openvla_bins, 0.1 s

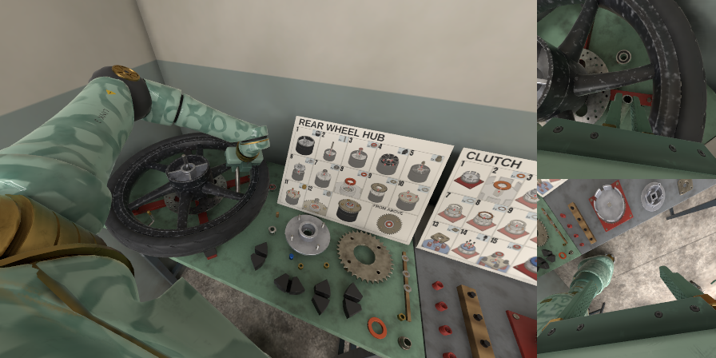R 531 242 25, 0 70 71, 82 41 -40, 110. L -111 -39 723, -35 33 87, 92 -7 39, 16. Base. Head 35 45. Camera 570, 0 -71 -71

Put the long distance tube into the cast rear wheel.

128 128 128 128 128 128 255 128 127 129 129 128 128 19 128 128 128 128 128
